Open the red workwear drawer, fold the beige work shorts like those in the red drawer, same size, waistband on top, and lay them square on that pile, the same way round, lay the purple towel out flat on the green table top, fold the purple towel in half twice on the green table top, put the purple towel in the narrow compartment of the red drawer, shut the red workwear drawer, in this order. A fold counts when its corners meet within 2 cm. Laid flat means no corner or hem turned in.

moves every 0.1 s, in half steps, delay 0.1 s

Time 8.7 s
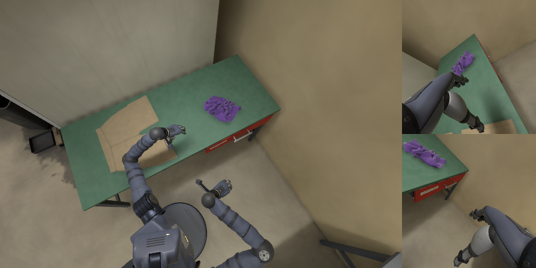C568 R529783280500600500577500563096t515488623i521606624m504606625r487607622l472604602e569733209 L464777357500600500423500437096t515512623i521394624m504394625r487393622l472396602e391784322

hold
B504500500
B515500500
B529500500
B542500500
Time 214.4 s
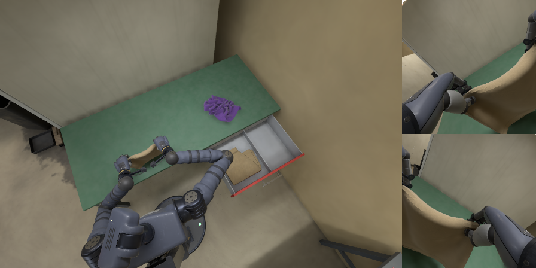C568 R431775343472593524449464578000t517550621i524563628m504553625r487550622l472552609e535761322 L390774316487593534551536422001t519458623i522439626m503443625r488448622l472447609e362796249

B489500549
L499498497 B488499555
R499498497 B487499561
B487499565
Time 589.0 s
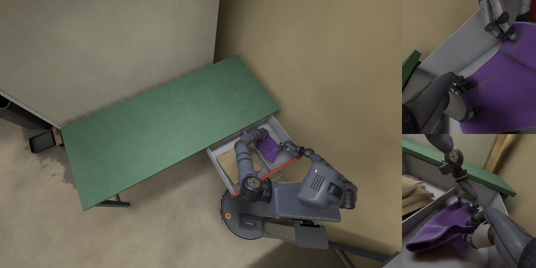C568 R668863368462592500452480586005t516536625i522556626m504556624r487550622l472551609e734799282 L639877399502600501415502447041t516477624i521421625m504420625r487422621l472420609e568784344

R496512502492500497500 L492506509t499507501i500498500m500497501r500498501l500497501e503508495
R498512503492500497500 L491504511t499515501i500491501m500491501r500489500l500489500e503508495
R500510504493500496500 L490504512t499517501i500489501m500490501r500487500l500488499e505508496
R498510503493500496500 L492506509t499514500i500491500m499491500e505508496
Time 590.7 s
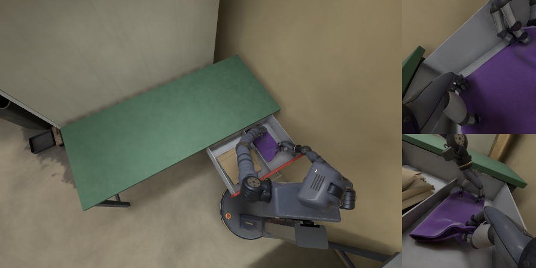C568 R668869369467594490452493587005t516536625i522556626m504556624r487550622l472551609e731800287 L636877405502600501415502447064t516492625i521413625m504413625r487415622l472414610e571787343

R501502498502500501500 Lt500490500m500504500r500504500l500503500
R502504497503500502500 Li500505500m500505500r500506500l500505500
R503506495503500502500 Li500505500m500505500r500507500l500506500
R503508495505500503500 Lt500499500r500506500l500505500
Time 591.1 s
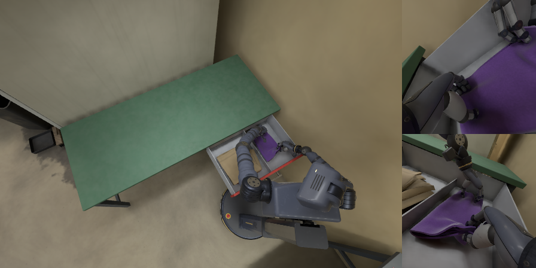C568 R668870368466594492452490587005t516536625i522556626m504556624r487550622l472551609e731800286 L636877405502600501415502447050t515484625i521420626m504418625r487422622l472420610e571787343

R503510495507500504500 Lm500503500r500505500l500504500
R503510495507500504500 Ll500503500
R503510492507498504500
R504508493507498504500 Lt500499500i500502500m500502501r500502500l500502500
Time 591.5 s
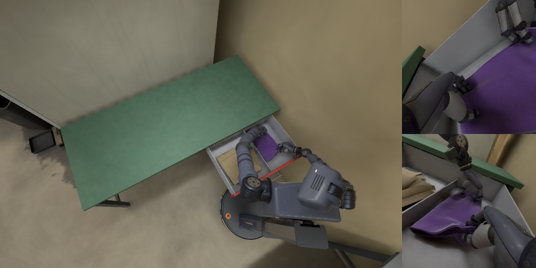C568 R668872367463593496452484586005t516536625i522556626m504556624r487550622l472551609e731801283 L636877405502600501415502447048t515485625i521421625m504421625r487426622l472424610e571787343

R503508495505500503500
R503508495505502503500 Lm500502500r500502500
R502506497 Li500502500l500501500
R501504498502500501500
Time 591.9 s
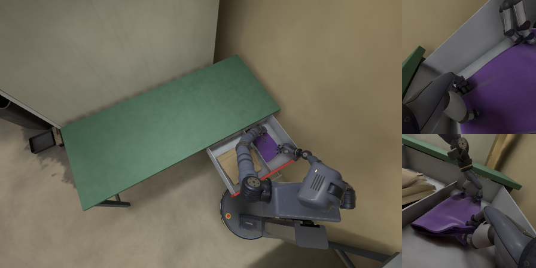C568 R669873366461592500453480586005t516536625i522556626m504557624r487550622l472551609e731802280 L636877405502600501415502447047t515485625i521422625m504422625r487428622l472426610e571787343

Lm500501500r500501500
hold
Lr500501500
Ll500501500
Li500502500
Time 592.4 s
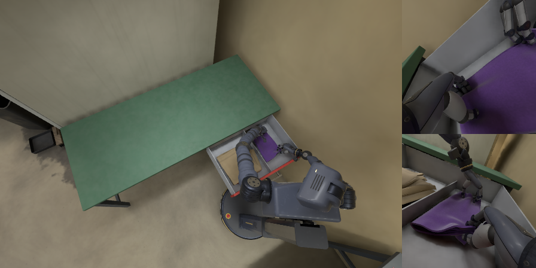C568 R669873366462592500452480586005t516536625i522556626m504557624r487550622l472551609e731802280 L636877405502600501415502448047t515485625i521423625m504423625r487428622l472427610e571787343

Rt501524491i498487495r500501500l500501500 L497506498t500500499i501500500m500499500r500499500l500499500
R500500500496500500500t500514495i499493497m500498500r500504500l500504500 L495506497t500505500i500494500m500494500r500492500l500491501
R500500500494500498500t499501499i499503499m500503501r500511500l500509500 Lt500511500i500488500m500488500r500485500l500483499
R499498502492500497500t499496499i500505499m500505500r500511500l500511500 L495506497t500513500i500487500m500488500r500485500l501484498
R499498502493500496500t499495499i499506499m501506500r500509500 Lt500512500i500490500m500490501r500488499l501490498
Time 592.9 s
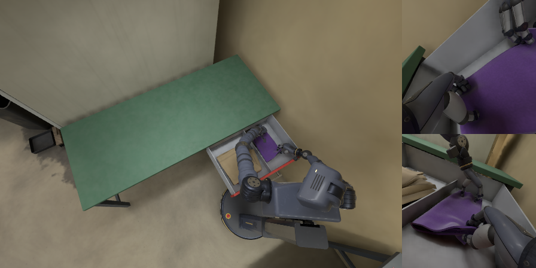C568 R669873365463593496452484586011t515534625i521560626m504560625r487559622l472560609e731802282 L635877404502600501415502448065t515492624i521413626m504412625r487414622l472411609e570787343

R499496502493500496500t500494499i500506500m501506500r500506500l500507500 L495506497t500509499i500493499m500493500
R500498500493500496500t500493499i500506500m500506500r500506500l500507500 L495504497r500497500
R499500502493500496500t500496500 L492504497t501507499
R499500502493500496500t500496500i500504500m500504500r500505500l500506500 Lt501508500i500497500
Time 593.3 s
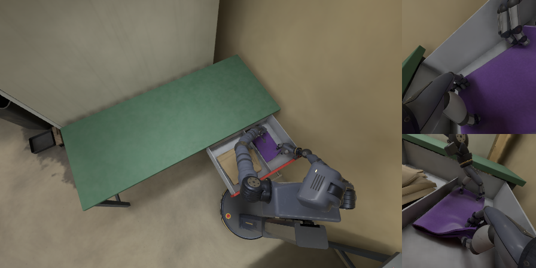C568 R669873365466594492452490587026t515526624i521567625m504567625r487567622l472569609e732801284 L635877404502600501415502447074t515496624i521407625m504407625r487408622l473408608e568786343

R499498502494500498500i500503500 L497500498
R500498500496500500500t500495500i500505500m500505500r500505500l500505500 L498494499
R501500498497500498500 L498490499t500502500i500501500m500499501r500503500l500501500
Rt500495500i500505500m500505500r500505500l500505500 L498484499t500490501i500506501m500503501r500505500l500503501
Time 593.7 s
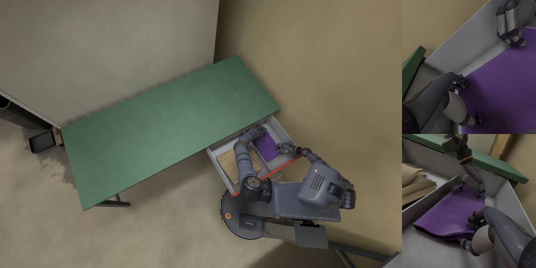C568 R669873365468594488452494587035t515522624i521572625m504572625r487572622l472574609e732800285 L634876404502600501415502447080t516501624i521406625m504406625r487409622l473409609e567785344

R501498498498500499500 L498480499500498500500t500480500i500510501m500506500
Rt501495500i500505500m500505500r500505500l500505500 L498478499501498498500t501475498i500513500m500508499
R501498498498500499500 L497478498501498498500t499507499i500497499m500500499r500496500l499494498
Rt500494500i500505500m500505500r500505500l500505500 L495476497501498498500m500497500
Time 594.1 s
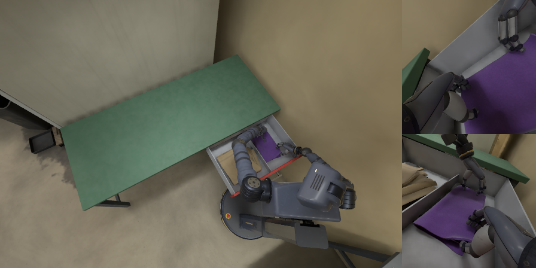C568 R670872365468594487452496587046t515517624i521577625m504578625r487578622l472580609e732800285 L634872404502600502416503446052t516482624i521417626m504413625r487412622l473412609e563781346

R499498497498500499500 L497474493501498498500t499516500i500492500
R500498496497500498500t500494500i500505500m500505500r500505500l500505500 L495474492501498498500
Ri500504500 L495474492501498498500e481464514
R501500498498500499500t500495500i500505500m500505500r500506500l501504500 L494474491501498498500
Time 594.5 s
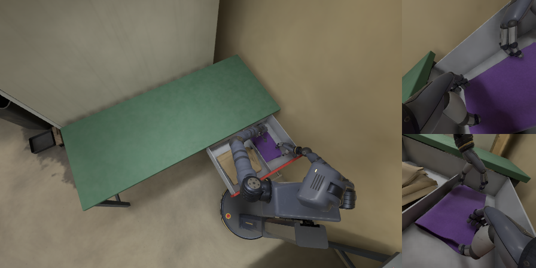C568 R670872364469594486452497588057t515510624i521583625m504583625r487583622l472586609e732800285 L633866402503600503417505445073t515498624i521409626m504409625r487408622l472407608e558774349

R501500498498500499500i500504500 L495476490502498497500
R501500498498500499500t500495500i500505500m500505500r500505500l501502500 L493478488501498498500
R502500497498500499500m500504500l500503499 L492480490499498497500e479482503
R502498497498500499500t500495500i500505500m500505500r500504500l499505498 L495480492499498497500e480488501
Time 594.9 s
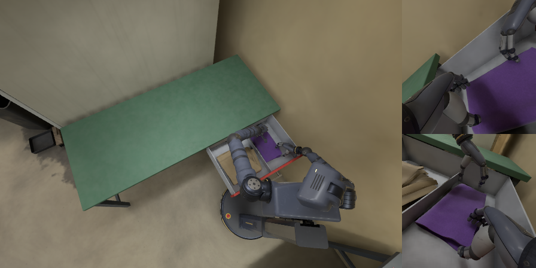C568 R670872364470594485452499588068t515505624i521589625m504589625r487589622l473590609e732799285 L632861400505600504418507444074t515498624i521409626m504409625r487408622l472407608e553769351

R501498498498500499500i500503500 L495484492501498498500e479496499
R499500497498500499500 L495488492501498498500e481498497
R499500497498500499500 L496490495501496498500e484502495
R499500497497500498500 L498494496
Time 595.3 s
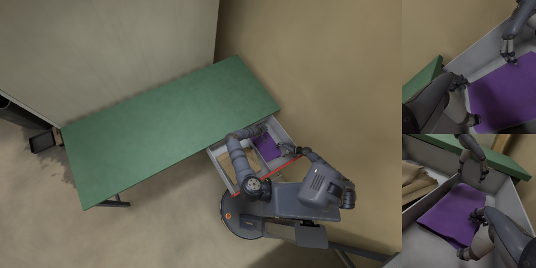C568 R670872363471594483452500588074t515502624i521591625m504592625r487592622l473590609e733799285 L631858399507600505419508442074t515498624i521409626m504409625r487408622l472407608e549769350

R501498498 L497496498501498498500
hold
hold
hold
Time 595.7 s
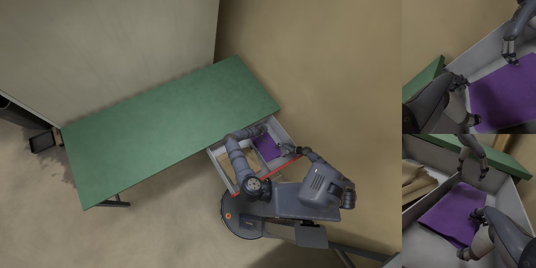C568 R671872363471594482452502588074t515502624i521591625m504592625r487592622l473590609e733799286 L630858399507600505419509441074t515498624i521409626m504409625r487408622l472407608e548770349

R500496500
R499492502
R498484503
R497476505
R495468508
